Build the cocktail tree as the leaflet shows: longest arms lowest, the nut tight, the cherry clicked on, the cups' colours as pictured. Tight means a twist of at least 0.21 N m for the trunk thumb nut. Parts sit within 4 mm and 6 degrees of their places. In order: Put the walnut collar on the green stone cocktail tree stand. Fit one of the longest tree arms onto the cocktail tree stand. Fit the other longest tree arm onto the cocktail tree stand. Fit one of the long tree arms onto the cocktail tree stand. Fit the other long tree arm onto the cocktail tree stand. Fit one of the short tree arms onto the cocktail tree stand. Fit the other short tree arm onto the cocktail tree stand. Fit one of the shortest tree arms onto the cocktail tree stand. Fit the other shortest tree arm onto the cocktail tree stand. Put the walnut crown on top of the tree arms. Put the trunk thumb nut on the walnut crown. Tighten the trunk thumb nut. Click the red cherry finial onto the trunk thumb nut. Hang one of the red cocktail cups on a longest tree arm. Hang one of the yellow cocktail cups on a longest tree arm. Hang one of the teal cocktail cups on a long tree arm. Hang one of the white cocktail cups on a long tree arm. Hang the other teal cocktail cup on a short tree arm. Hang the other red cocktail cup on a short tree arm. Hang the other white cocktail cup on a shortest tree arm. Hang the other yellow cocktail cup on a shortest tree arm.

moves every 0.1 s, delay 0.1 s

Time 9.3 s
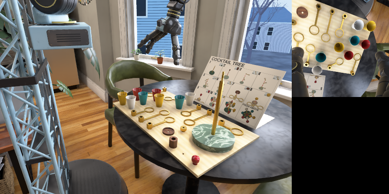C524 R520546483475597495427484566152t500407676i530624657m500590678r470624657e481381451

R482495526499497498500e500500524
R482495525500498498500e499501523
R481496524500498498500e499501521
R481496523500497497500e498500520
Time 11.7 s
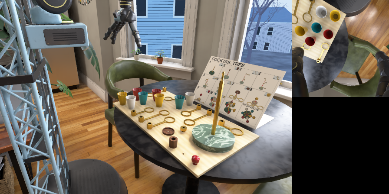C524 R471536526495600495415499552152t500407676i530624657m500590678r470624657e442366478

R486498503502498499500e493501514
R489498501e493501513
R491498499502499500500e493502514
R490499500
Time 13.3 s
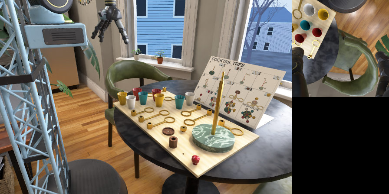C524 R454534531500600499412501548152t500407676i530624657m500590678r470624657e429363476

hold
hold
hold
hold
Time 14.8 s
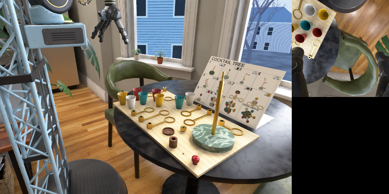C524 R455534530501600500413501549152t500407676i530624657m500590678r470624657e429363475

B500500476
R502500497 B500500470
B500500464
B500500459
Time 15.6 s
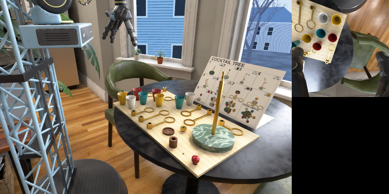C524 R471534515501600500425501566152t500407676i530624657m500590678r470624657e434363467

B500500437
R501500497 B500500433
B500500430
B500500427
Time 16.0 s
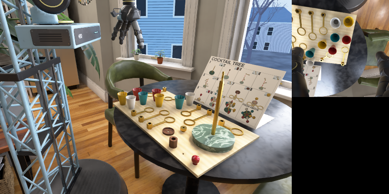C524 R483534499501600500439500579152t500407676i530624657m500590678r470624657e437363460

B500500424
B500500422
B500500421
B500500419
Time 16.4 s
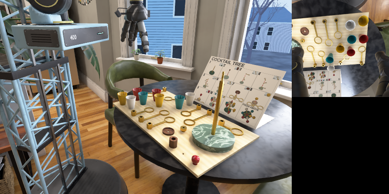C524 R493534478500600500459500591152t500407676i530624657m500590678r470624657e439363450

B500500418
B500500418
B500500418
B500500418
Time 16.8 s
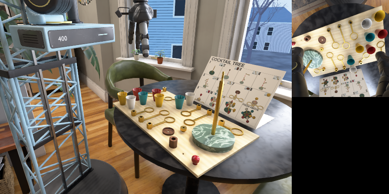C524 R497534453500600500482500598152t500407676i530624657m500590678r470624657e438363439

B500500419
B500500420
B500500422
B500500424
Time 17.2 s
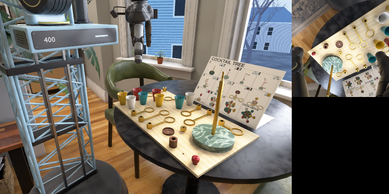C524 R496534428500600500506500600152t500407676i530624657m500590678r470624657e435363429

B500500427
B500500429
B500500432
B500500436
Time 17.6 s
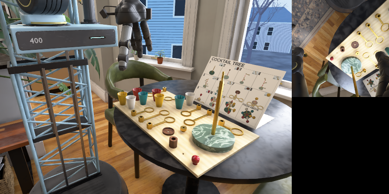C524 R489534407500600500528500596152t500407676i530624657m500590678r470624657e430363421

B500500441
B500500445
B500500445
B500500451
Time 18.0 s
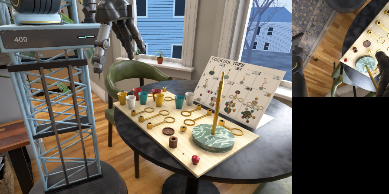C524 R474532391502600499546500589152t500407676i530624657m500590678r470624657e427364411

R522508493 B501500458
R515504503500500502500 B500500465
R499499502 B499500471
B500500476
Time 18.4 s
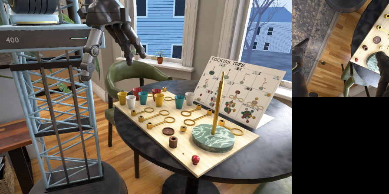C524 R474534382499600500555501583152t500407676i530624657m500590678r470624657e426365406

B501500481
B500500487
B500500493
B503500499
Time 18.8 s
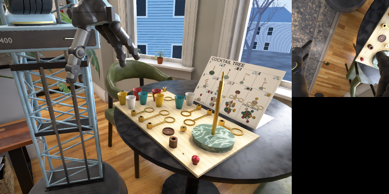C524 R471534378500600500559500581152t500407676i530624657m500590678r470624657e425365404

B513500501
B528500501
B542500500
B551500500
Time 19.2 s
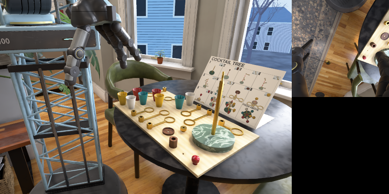C524 R472533370500600499559501581152t500407676i530624657m500590678r470624657e426365399

R499501498 B557500500
B558500499
B554500499
B546500500
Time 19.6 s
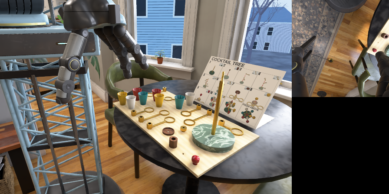C524 R477534343500600500559500581152t500407676i530624657m500590678r470624657e432365370

B534500500
B522500500
B508500502
B500500507
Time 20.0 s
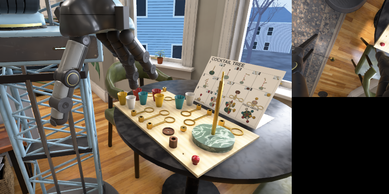C524 R480534333499600501559500581152t500407676i530624657m500590678r470624657e433364362

B498500514
B499500522
B499500530
R493500496 B499500537
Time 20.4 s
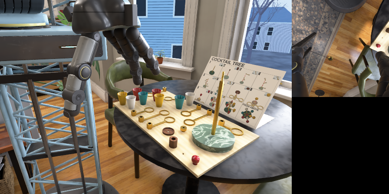C524 R485534339499600499555501584152t500407676i530624657m500590678r470624657e434364364

B499500544
B500500550
B501500555
B500500561
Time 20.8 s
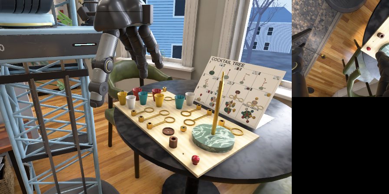C524 R490533349500600500543500590152t500407676i530624657m500590678r470624657e437364367

B500500569
R511501516499499501500 B500500572
B500500574
R503502503 B500500576
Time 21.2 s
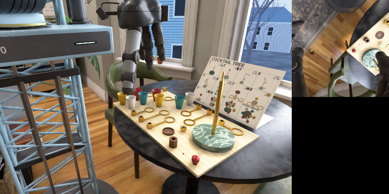C524 R502534372499600499521501598152t500407676i530624657m500590678r470624657e447364379

B500500577
B500500579
B500500580
B500500580
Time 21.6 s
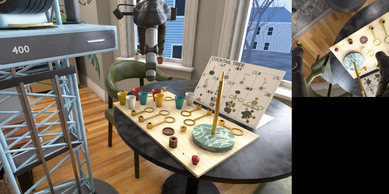C524 R506534390500600500501500600152t500407676i530624657m500590678r470624657e450364386

B500500579
B500500577
B500500575
B499500572
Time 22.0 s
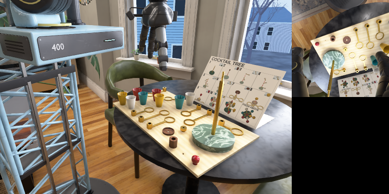C524 R508534419500600499475501597152t500407676i530624657m500590678r470624657e446362399

B499500568
B500500563
B501500559
B501500553
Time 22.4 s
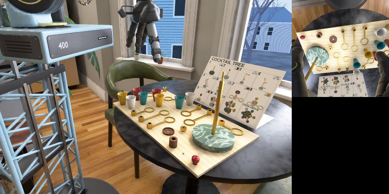C524 R501534435500600500458500591152t500407676i530624657m500590678r470624657e446362406

B500500546
B500500539
R491499493 B500500533
B500501526
